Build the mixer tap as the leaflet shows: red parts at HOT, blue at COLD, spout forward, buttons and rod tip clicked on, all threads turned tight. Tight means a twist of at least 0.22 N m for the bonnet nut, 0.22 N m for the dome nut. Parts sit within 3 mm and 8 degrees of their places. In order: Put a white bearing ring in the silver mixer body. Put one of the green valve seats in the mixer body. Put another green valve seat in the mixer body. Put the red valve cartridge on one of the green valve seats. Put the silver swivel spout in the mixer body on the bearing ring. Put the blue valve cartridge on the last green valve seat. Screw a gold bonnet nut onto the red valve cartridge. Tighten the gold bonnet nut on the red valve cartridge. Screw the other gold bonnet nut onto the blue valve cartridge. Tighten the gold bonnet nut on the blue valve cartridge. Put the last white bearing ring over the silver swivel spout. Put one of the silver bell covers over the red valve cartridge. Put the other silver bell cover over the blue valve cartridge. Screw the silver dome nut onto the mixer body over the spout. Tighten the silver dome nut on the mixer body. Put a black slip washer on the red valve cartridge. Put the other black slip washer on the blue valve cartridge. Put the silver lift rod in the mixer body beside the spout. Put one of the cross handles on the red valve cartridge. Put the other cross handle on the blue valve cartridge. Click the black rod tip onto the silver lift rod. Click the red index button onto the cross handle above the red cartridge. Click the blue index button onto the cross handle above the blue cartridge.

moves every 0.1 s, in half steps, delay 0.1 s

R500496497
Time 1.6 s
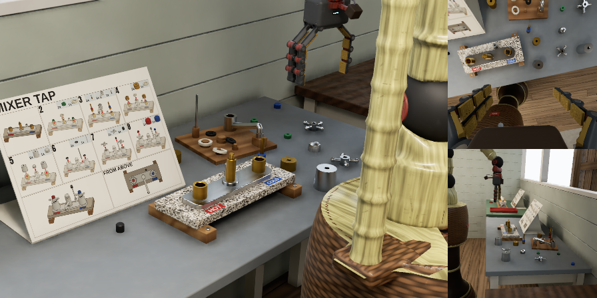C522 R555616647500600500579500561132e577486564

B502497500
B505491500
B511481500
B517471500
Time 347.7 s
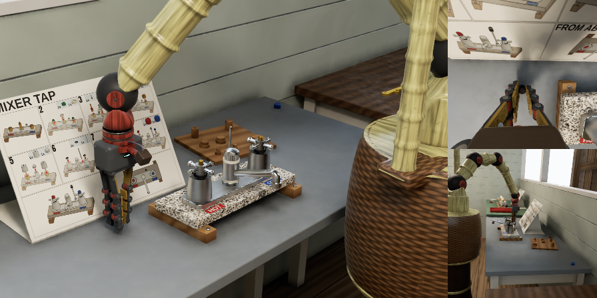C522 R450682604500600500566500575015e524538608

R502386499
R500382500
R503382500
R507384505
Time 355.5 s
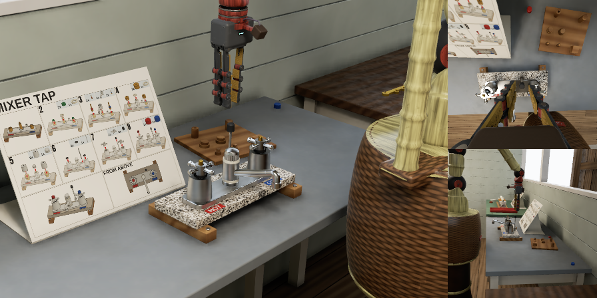C522 R504631659500600500566500575034e576493630

R429502589
R434498585
R437496583
R434494583
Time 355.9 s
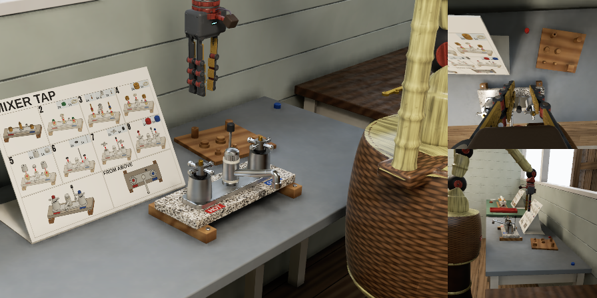C522 R489632677501600499566500575035e564500640

R432496584
R431498585
R434500585
R434498585
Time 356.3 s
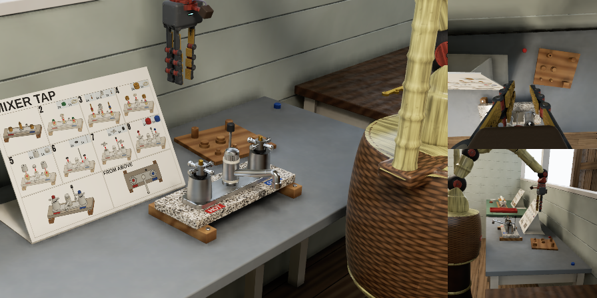C522 R475631695501600499566500575035e553510650

R435502581
R449528564
R468560543
R486586520
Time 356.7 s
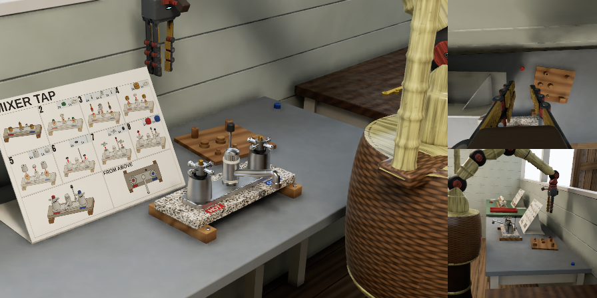C522 R462634711501600499567500575035e543523660

R497600505
R505608496
R506608495
R505602496
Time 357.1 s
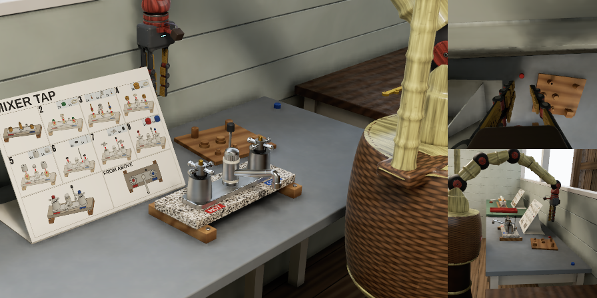C522 R459654714501600500567500575035e537535664

R506592498
R503572497
R505556496
R503534497
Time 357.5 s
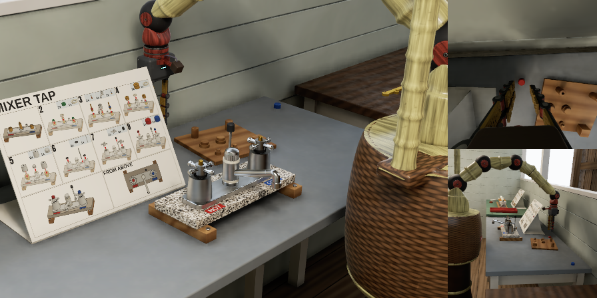C522 R459673714501600500567499575035e533546667

R506520498
R503504500
hold
hold
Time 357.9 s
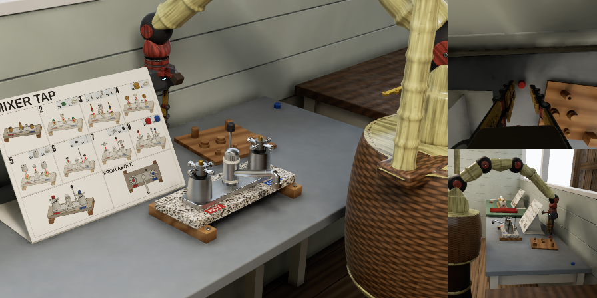C522 R459679714501600500566500575035e532549667

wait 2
R502510499
R500524497
R502530499
R502524499
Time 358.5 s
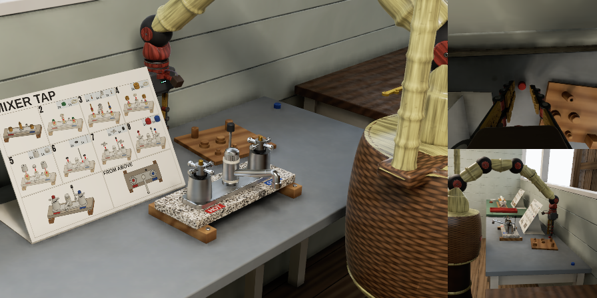C522 R459682714500600500566500575035e532551667

R504516499
R506510498
R503502500
hold
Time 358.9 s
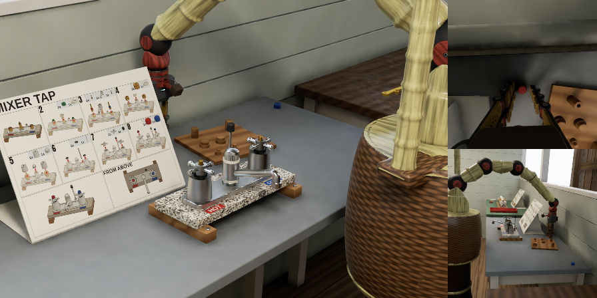C522 R459686714501600500566500575035e531554668

hold
hold
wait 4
R502494499498502501465
hold
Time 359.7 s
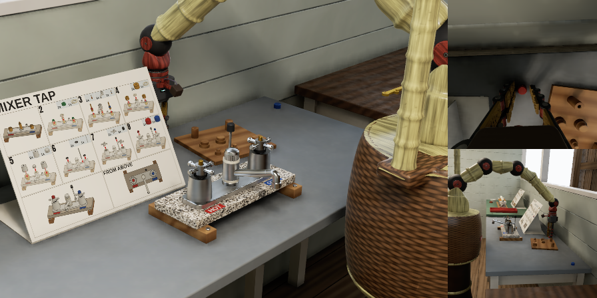C522 R459687714500600500567500575035e531555668

hold
R504496499
hold
hold
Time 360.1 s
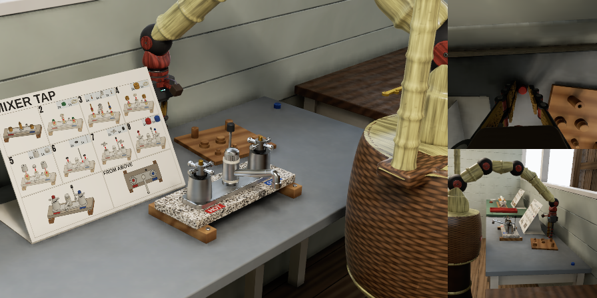C522 R459686714500600500567500574026e531555668

hold
hold
hold
hold
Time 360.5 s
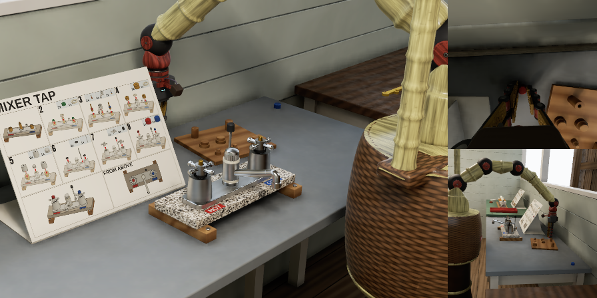C522 R459686714500600500567500574020e531555668

hold
hold
R503474500
R503448500
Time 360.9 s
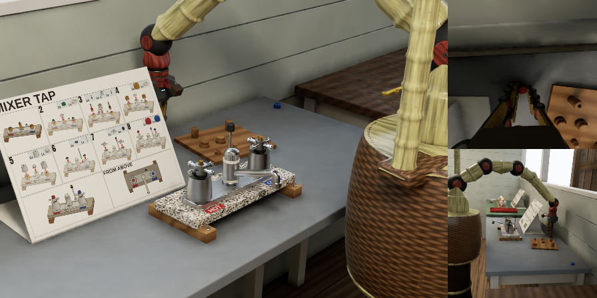C522 R459686714500600499567500574019e531555668

R502412499
R503394497
R502380499
R504380499
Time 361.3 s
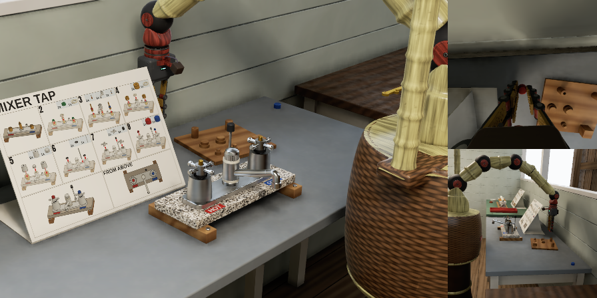C522 R459669714499600500567500574019e534544666

R509380495
R519384489
R539392475
R559406461
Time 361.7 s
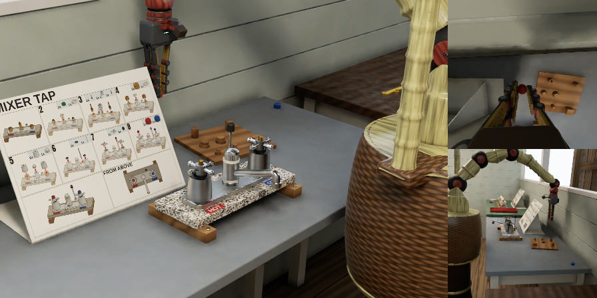C522 R460648713499600500567501574019e540530662

R578430447
R590456436
R595478430
R591490425
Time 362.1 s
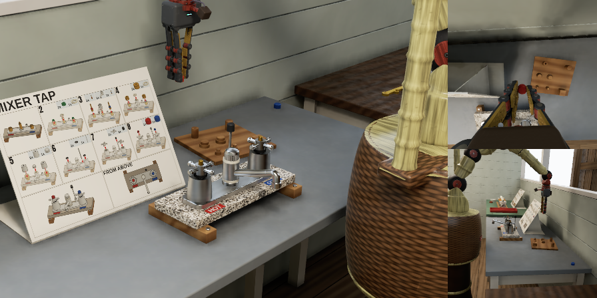C522 R477633701499600500567501574019e553512654

R583496416
R574498408
R558498398
R542498388
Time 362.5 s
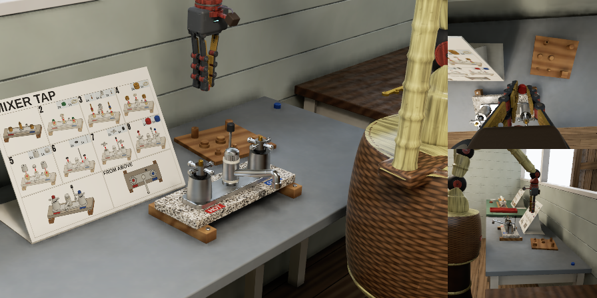C522 R493633683499600500567500574019e565501643

R522496384
R508496383
R495496383
R492498383
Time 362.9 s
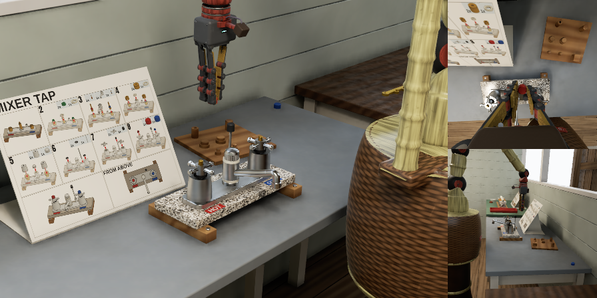C522 R496633659500600501567500574019e570496632

R490498383
R490500383
R489504388498500501500
R491510400
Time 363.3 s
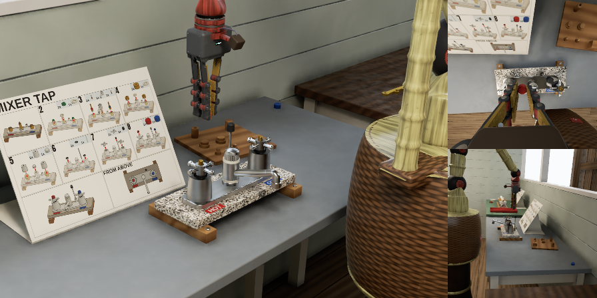C522 R493633636500600501567500574019e571494622

R494516421
R496522446
R499522472
R502518490
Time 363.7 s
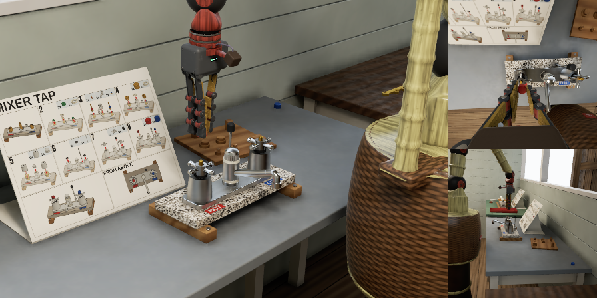C522 R492637621500600500567500574019e568496616

R503508497
hold
hold
hold
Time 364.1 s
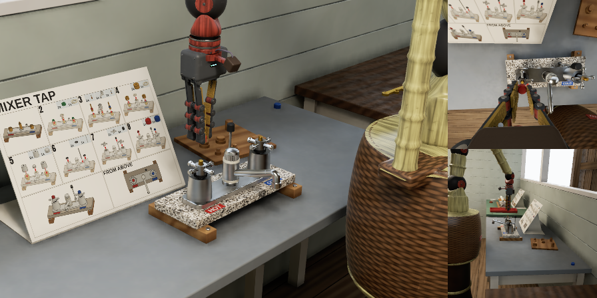C522 R492639621500600500567500574019e567497616

hold
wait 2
R503514500
R503530500
R503540500
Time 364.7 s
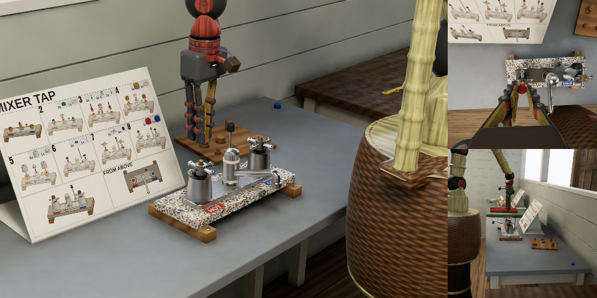C522 R492640620500600500567500574019e566497616

R502536499
R504528499
R504518499
R503512500
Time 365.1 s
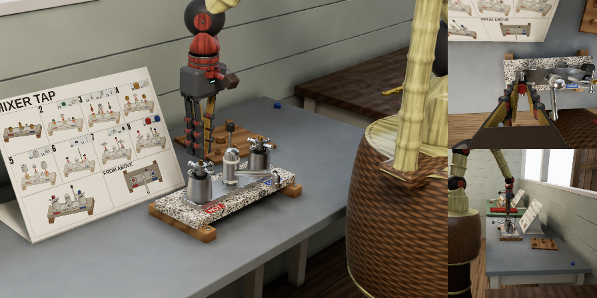C522 R492649620500600500567500574019e561501616

R503512500
hold
hold
hold
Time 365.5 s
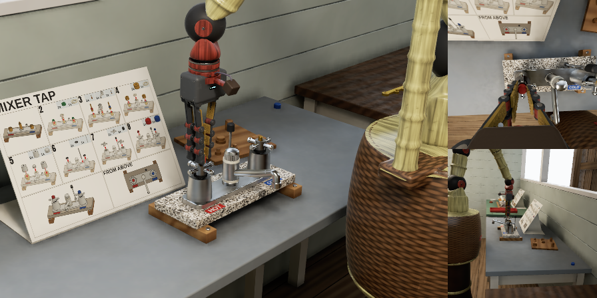C522 R492651621500600500567500574019e560502616

hold
R502502499
R502506499
R502510499
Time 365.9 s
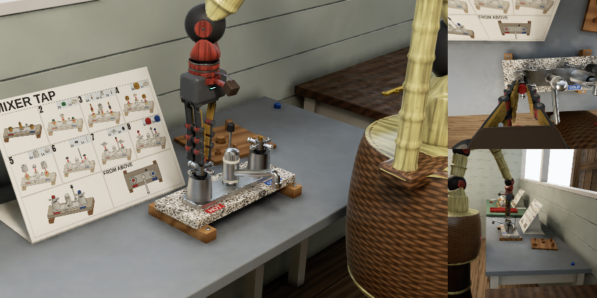C522 R492652621500600500567500574019e559503616

R502510499
hold
hold
R502500499
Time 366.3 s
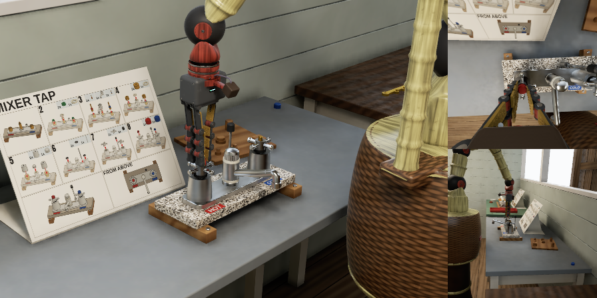C522 R492653621500600500567500574019e558503616

R502494499
R502492499
hold
hold
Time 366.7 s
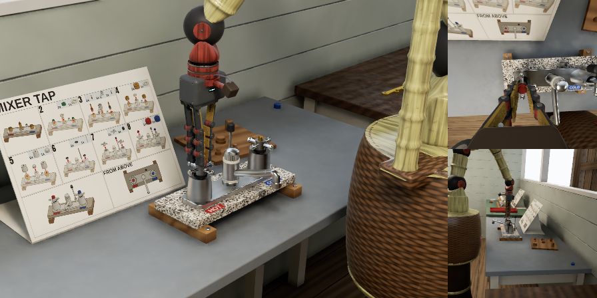C522 R492653621501600500567499574019e558503616

R502492499500500503511
hold
hold
hold
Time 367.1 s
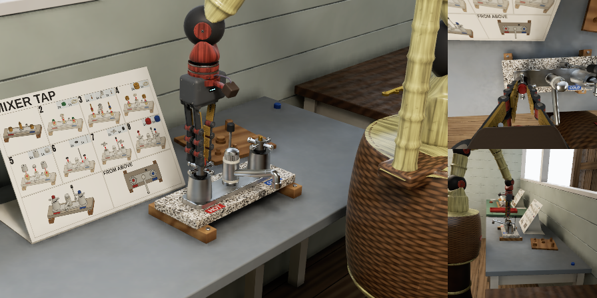C522 R492652621500600500567500574023e559503616

hold
hold
hold
R504496499
hold
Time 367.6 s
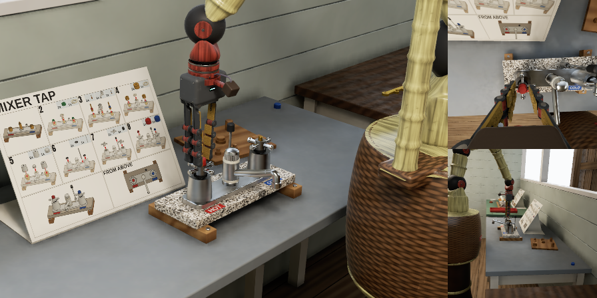C522 R492652620500600500567500574030e559503616

hold
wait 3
R501498502
hold
hold
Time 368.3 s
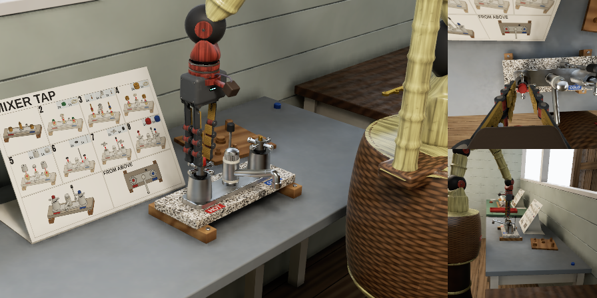C522 R492652620500600500567500574030e559503616

hold
R504474499500500500504
R505452503
R508432525
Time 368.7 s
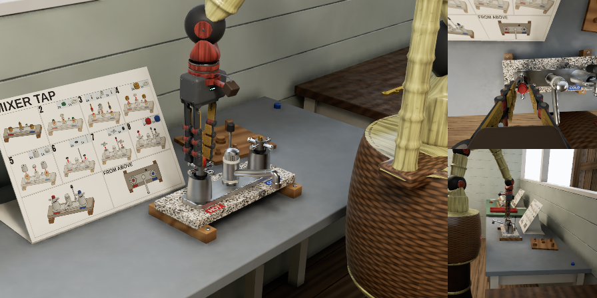C522 R492651621500600500567500574030e560502616

R518430553
R526450583
R530478600
R532496609
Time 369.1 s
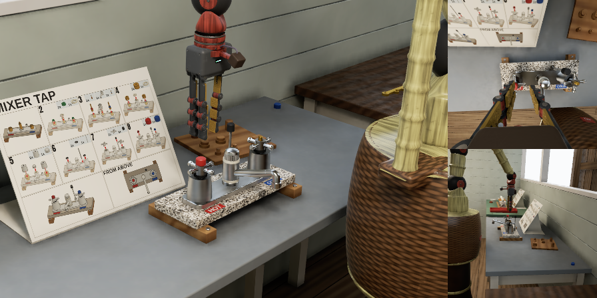C522 R495638630499600500567501574034e569496620

R534500611
R535498609
R535498609
R535498609
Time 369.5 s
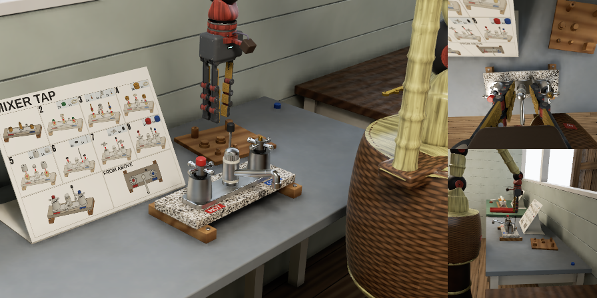C522 R500638650499600499567501574034e572495629

R535498609
R534498611
R535498612
R535500612
